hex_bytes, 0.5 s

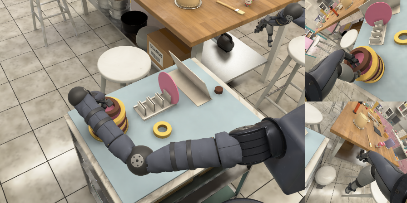R 532 866 1210, 0 100 0, -31 0 95, 96, tips 15 -12 123, 21 106 124, 4 106 125, -13 107 122, -28 104 102. L -215 958 816, 0 100 0, -23 0 -97, 13, tips 15 -34 124, 24 -61 126, 7 -62 125, -10 -42 56, -22 -41 51. Base. Camera 1128, 0 74 67, 100 0 0

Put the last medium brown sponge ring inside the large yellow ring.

80080080080080080000080080080080080080080080080080080080080080080080E7D89008C96F381AFEF800800800800800800800800800800800800800800800800800800
